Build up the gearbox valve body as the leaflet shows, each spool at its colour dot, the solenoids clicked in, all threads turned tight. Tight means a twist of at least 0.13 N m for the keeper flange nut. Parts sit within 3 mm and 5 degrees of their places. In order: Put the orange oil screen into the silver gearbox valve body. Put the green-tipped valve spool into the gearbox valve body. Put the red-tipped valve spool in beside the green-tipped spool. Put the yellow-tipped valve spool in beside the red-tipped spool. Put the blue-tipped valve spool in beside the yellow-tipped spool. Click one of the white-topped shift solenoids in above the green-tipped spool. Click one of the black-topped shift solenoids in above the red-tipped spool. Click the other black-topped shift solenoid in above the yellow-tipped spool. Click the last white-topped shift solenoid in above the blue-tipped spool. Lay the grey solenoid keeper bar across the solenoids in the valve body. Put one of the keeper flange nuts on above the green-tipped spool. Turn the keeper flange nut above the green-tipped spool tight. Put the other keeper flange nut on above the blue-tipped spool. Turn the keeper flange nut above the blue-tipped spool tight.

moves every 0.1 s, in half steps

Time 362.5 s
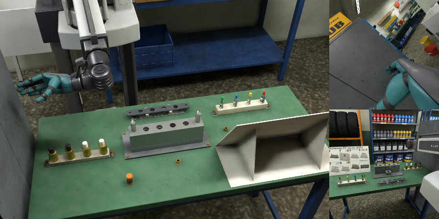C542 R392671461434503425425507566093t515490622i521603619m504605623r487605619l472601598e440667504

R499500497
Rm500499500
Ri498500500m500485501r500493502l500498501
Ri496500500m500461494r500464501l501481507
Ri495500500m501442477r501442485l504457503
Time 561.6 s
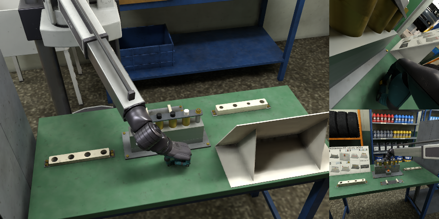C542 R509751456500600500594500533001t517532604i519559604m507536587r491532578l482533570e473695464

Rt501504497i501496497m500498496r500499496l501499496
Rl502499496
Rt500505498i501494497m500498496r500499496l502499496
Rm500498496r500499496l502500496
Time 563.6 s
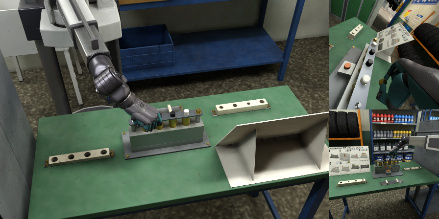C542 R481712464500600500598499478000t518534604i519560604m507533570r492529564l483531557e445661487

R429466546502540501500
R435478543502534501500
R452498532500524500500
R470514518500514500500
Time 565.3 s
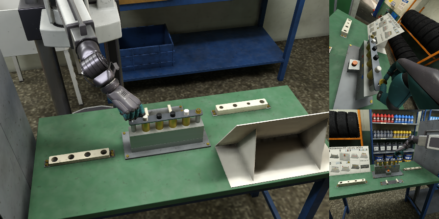C542 R468711473500600500590500456000t517534604i519560604m507533570r492529564l483531557e433659505

R499504497
R498506499
R498506499
R498504499
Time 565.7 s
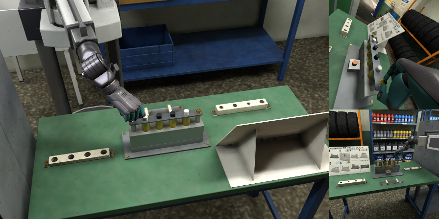C542 R468712473500600500590500456000t517534604i519560604m507533570r492529564l483531557e433660505

hold
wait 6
R499504497
R499508497
R498508499
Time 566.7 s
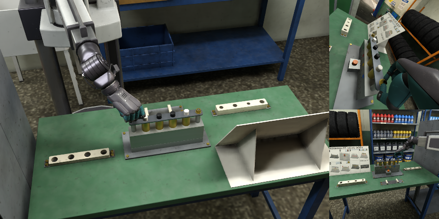C542 R469713473500600500590500456000t517534604i519560604m507533570r492529564l483531557e433661505

R498506499500502500500
R498502499500506500500
R496502498500516500500
R496502498500552500500
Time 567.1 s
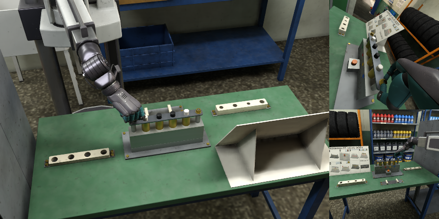C542 R468714473500600500587500450000t517535604i519560605m507533570r492529564l483531557e434661507

R497500501501588498500
R498500504499600497500
R498500504498602499500
R500500504500606500500
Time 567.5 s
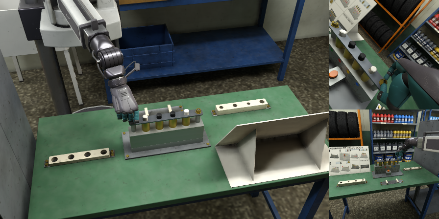C542 R468714474500600501534501406000t516535604i519560605m507533570r492529564l483531557e443661520

R500500504500614500500
R501500503498616499500
R501500503497618501500
R501500503499594502500
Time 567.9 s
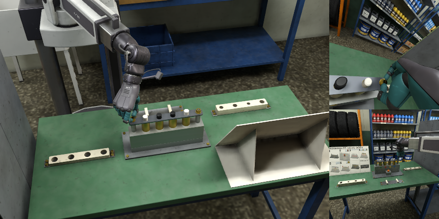C542 R468714474501600500450501413000t517535603i518560605m507533570r492529564l483531557e463661520

R502500501501546503500
hold
hold
R500500500500508500500t500501499i501494497
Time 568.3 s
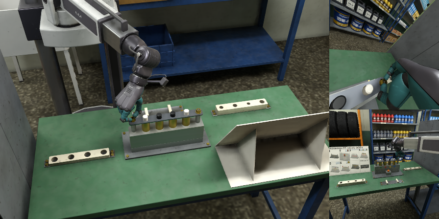C542 R468714475500600500434500425000t517535603i518561605m507533570r492529564l483531557e468661517

Ri500498499
R499500497502476501500t500499500i500501500r500500501
R499500497502436501500r500500501
R497500496500404500500t500498500r500500499
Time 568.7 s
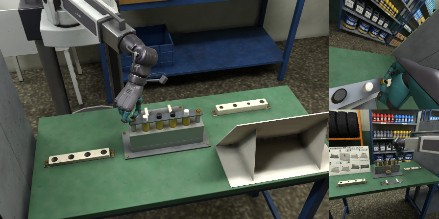C542 R468714474500600500449500414000t516534604i518563605m507533570r492529565l483531557e464661520

R497500496500388500500i500501500r500500499
R496498495497390501500t500497500i500501500
R496498495498394499500t500497500i500501500
R497500494498398499500t500498500i500501500m500500502r500500501l500500501
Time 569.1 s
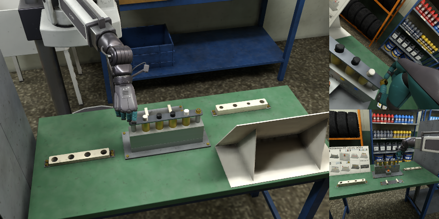C542 R468714474499600501527501404001t517531604i518564605m507533570r492529565l483531557e445661521

R497500494498398499500m500501508r500500505l500499505
R498500495501394498500t501501500m500502509r500499506l500500509
R501500494503390499500m499502509r499502508l500500505
R501500494501406498500m500501503r499502506l500500503
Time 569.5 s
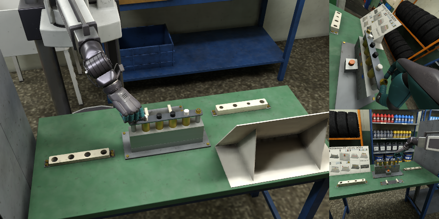C542 R468714473498600500588501453003t517531604i518565605m507534579r492529572l483531564e434661506

R500498496502450496500m500501503r499502505l500500502
Rm500501503r500501504l500501506
Rl500502506
Rm500501503
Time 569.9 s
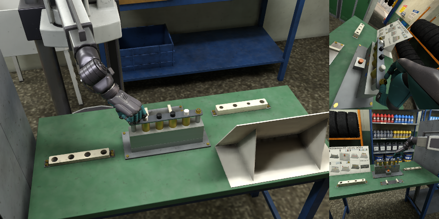C542 R469714473500600500596500473003t518532604i518565605m507535583r492531578l483532569e433661500

R499500497500496500500t500503500i500496499m500501504
R499500497500488500500t500504501i501495499
R498500499500488500500i501495499l500500501
R498500499500492500500t500498500
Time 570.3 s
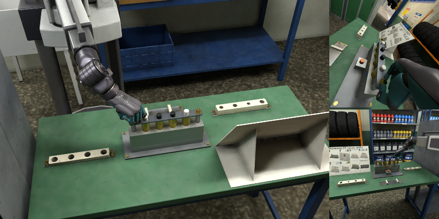C542 R469714473500600500598500479000t517534605i519561605m507536586r492531578l482532570e433661499

R498500499500514500500t500501498i500497498m500500499r500500499
R498500499501548498500t501506496i501493496m500499496r500499496l501499497
R497500501501578498500t501510495i501491494m500498496l501499496
R495498502500596500500m500498496r500499496
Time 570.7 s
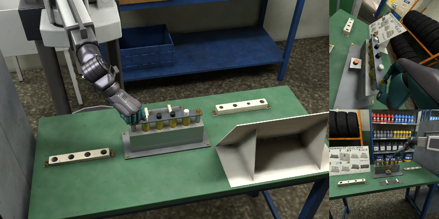C542 R468714473500600501587500450000t518534603i519560604m507535584r492531576l483531568e434661507

R496498503498604499500t501510496i502491495m500498496r500499496l501499496
R499498502499604497500m500498496r500499496l501500496
R501498503499604497500i502490495m500499496r500499496l501500496
R501498503498610499500t502509495m500499496r500499496l501500496
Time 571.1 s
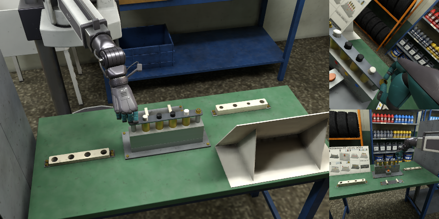C542 R468714474501600502526501404000t517535604i519560604m507533579r492529572l483531563e444661520

R501500503499616502500m500499496r500499496l501500496
R501500503499618502500m500499496r500499496l501500496
R502498501499614502500m500499496r500499496l500500497
R502498501499574502500
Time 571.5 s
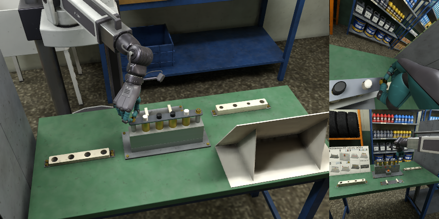C542 R468714475501600500444501417000t518535604i519560605m507532574r492528567l484531558e465661519

R503498499499528502500m500500497r500500497
hold
hold
R498500499500500500500m500501498r500501498
hold
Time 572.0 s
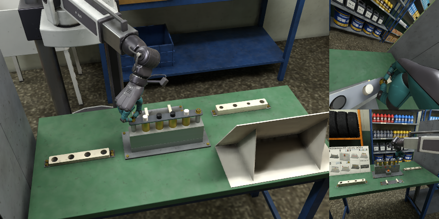C542 R468714475501600500434500425000t518535604i519560605m507532571r492528565l483531557e468661518

hold
hold
R498500499
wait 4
R499500497500508500500t500505498i501495497
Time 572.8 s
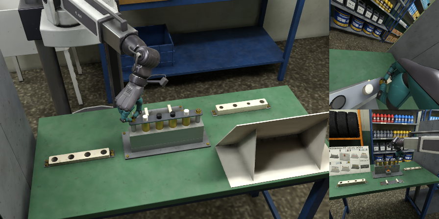C542 R468714475501600500433500425000t518535604i519560605m507533570r492529565l483531557e468661518

Rt499500500i500501500r500499500
R499500497499476502500t500499500r500499500
R499500497499436502500r500500499
R497498496502406501500t501498500i500501500r500501500
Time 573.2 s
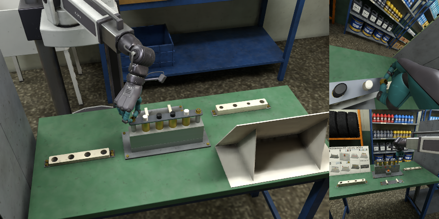C542 R468714474500600500458500409000t518534604i518563605m507533570r493528565l483531557e464662520

R497498496500390500500
R497498496498390499500t500496500i500502500
R496498495498394499500
R497500494498398499500t500499500r500500499
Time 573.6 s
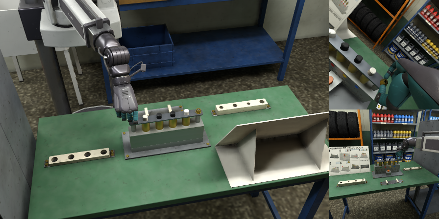C542 R468714474499600501537501407003t518530604i518565605m507533570r493529565l483531557e445661521

R497500492498398499500m500501508r499500504l499501504
R499500493500394500500m500501511r499499506l499500505
R500500496503388499500t499500500m499503512r499502509l499500509
R500500496502406496500t499500500m499503509l500500505
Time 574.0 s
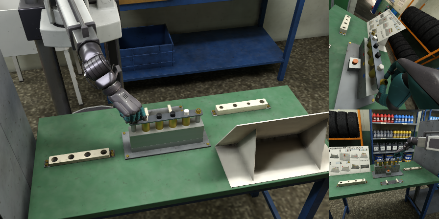C542 R469714473499600500592501461003t518531604i518565605m506534581r492529573l482531564e434661506

R500498496500450496500i500499500m500502506r500502506l500502507
Rm500501503r500501504l500501506
R498500499503498499500m500501502l500501505
Rl500500502
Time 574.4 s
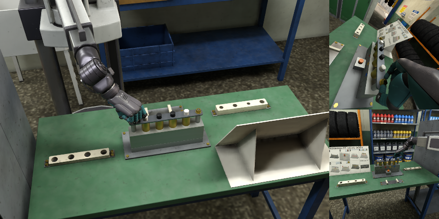C542 R469714473500600500596500474004t517531604i518564605m506536586r492531578l482532570e433661500

hold
R499500497500496500500t500503500i500496499m500500501
R499500497500490500500t500505500i500495499
R499500497500488500500i500495499
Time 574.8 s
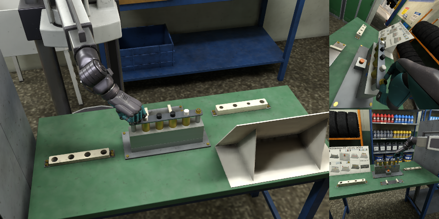C542 R469714473500600500598500478000t517534604i518561605m506536587r492531578l482532570e433662499

R498500499t500501499i500499499
R498500499500514500500t501502498i501496498m500500499r500500498
R498500499500548500500t501506496i502493495m500498496r500499496l501499497
R496500500501578498500t501508495i502490494l502499496
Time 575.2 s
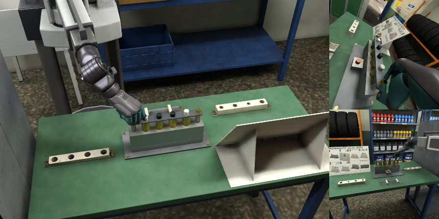C542 R469714473500600500590500457000t518534604i519560604m506535585r492531576l482531568e433661503

R496498503501596498500m500498496r500499496
R496498503498602499500t501509496i502490495m500498496r500499496l502500496
R498496504498604499500i502490495m500498496r500499496l501499496
R500498504498604499500m500499496r500499496l501499496
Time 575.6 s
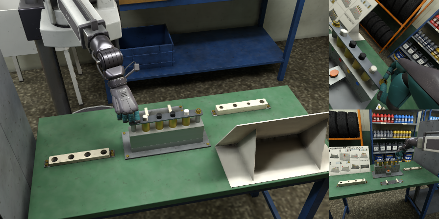C542 R468714474500600501535501406000t517535604i520560605m506533580r492529572l484530563e441661518

R501498503498608499500m500499496r500499496l501499496
R501498503498614499500m500499496r500499496
R501500503500618500500m500499496r500499496l500500498
R502500501499616502500m501499496r500499496
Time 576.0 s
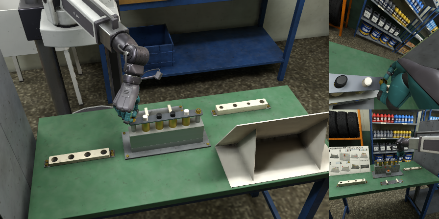C542 R468714474501600501453501412000t518535604i519560605m507532575r492528568l484530559e459661521

R502498501498576504500
R500498500499528502500m500500497r500500497l500501499
hold
hold
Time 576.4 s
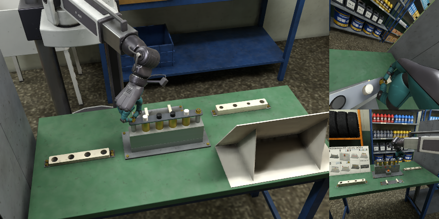C542 R468714475501600500434500425000t518535604i519560605m507532572r492528566l483530557e468662518

R499498497502508501500t501505498i501494497
Rt500501500i500499500m500500501r500500501l500500501
R499500497499476502500t500499500i500501500
R499500497499436502500
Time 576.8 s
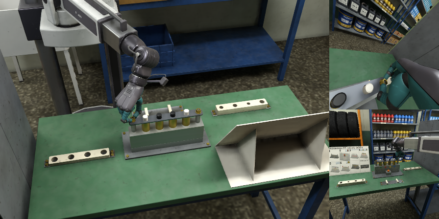C542 R468714474500600500443500418000t517534604i519562606m507532572r492528566l483530558e467662518

R497500496500406500500t500499500i500501500
R496500495500390500500t500498500
R496498495498388499500t500496501i500502500
R496498495498394499500
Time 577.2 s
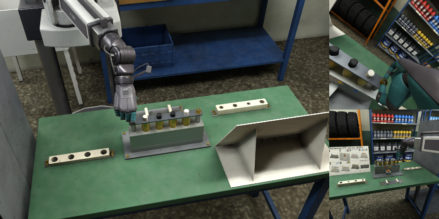C542 R468714474499600501519501402001t518531605i519564606m507532572r492528567l483530558e449661522

R497500494498398499500t500498500i500502500m500500501
R498500495500400500500t500500499i499500500m500502507r499501505l500500505
R498500495500396500500t500501499i499500499m500502509r499501506l500500504
R501500494501388498500m500503509r500501504l500501508
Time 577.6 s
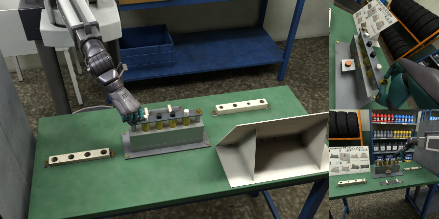C542 R468714474498600500583501444003t518531604i518565605m507533580r492529572l483530562e436661512

R501500494502406496500m500503507r500501503
R500498496502450496500r500501503l500501504
Rm499501503r500501503l500501502
Rm499501502r500501503l500501502
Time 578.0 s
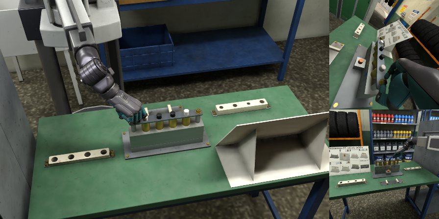C542 R469714473500600500596500474004t518531604i518565605m506536585r492530575l482532567e433661501

Rl500501502
R499500497500496500500t500503500i500497500m500501501r499501502l500501504
R499500497500490500500t500505500i501495500
R498500499500488500500i501495499
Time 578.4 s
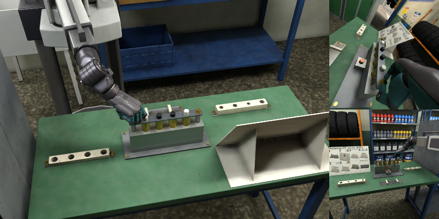C542 R469714473500600499598500478000t518534604i519562605m506536586r491531578l482532570e433661499

R498500499t500499500i501495499
R498500499503514499500t500500499i500498499
R498500499503548499500t501504497i501495497m500499497r500499496l501499498
R496500500500578500500t501509495i501492495m500498496l501499496
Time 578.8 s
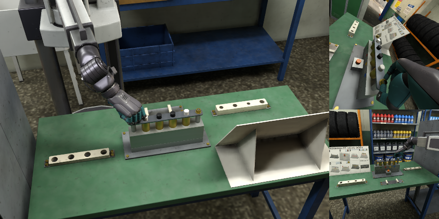C542 R469714473500600501590501457000t518534604i519560604m506536585r491531577l482532569e433661502

R495498502498596499500i501491495m500498496r501499496l502499496
R496498503498604499500t501510496i502490495m500498496r500499496l502500496
R499498502498604499500m500498496r500499496l502500496
R499498502498604499500m500499496r500499496l501499496
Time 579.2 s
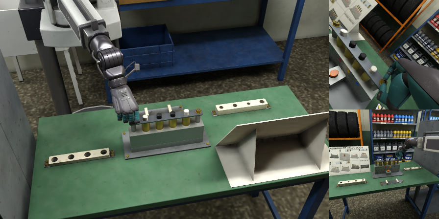C542 R468714474500600501535501406000t517535604i519560605m506533580r491530573l484531563e441661518

R501500503498608499500t501509495m501499496r500499496l501499496
R501500503498614499500i501490494m501499496r500499496l500499496
R501500503498618499500m500499496r500499496
R500500500499614502500m500499496r500499496l500500498
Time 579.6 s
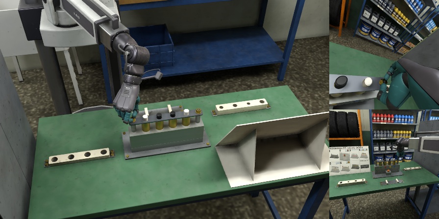C542 R468714474501600500452501412000t518535604i519560605m507532575r492529569l483530559e459661521

R500498500499574502500m500499496r500500496l500501498
R500498500499528502500
Rm500500497r500500497
hold
Rt501507496i502492495r500500498
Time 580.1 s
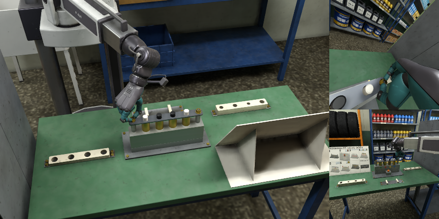C542 R468714475500600500434500425000t518535604i519560605m507532571r492528566l483531557e468662518

R499500497500508500500t500503498i500497498m500500501r500500499
R499500497500510500500t500499500i500501500r500500501
R499498497502480501500
R497500496502440501500t500498500
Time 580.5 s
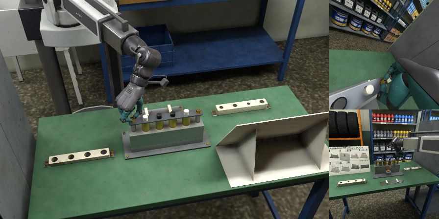C542 R468714474500600500436500423000t517534604i518562605m507532571r492528566l483531557e468661518

R495500497499408502500i500501500
R496500498498390499500t500497501i499502500
R497498496498388499500t500497500i499502500
R498498495498396499500i500501500
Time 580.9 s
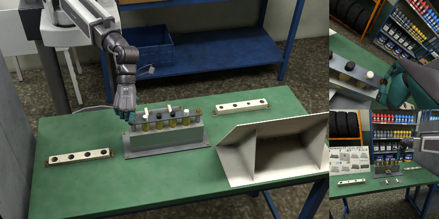C542 R468714474499600501507501400001t518531605i518564605m507532571r492528566l483531557e449661522

R497500494498398499500t500500499i500501500m500500501l500500501
R497500494498398499500m500501508r500500503l500500502
R498500495500396500500t500501500i500500499m500502509l499500509
R500502496503390499500m499503509r499502506l499500506
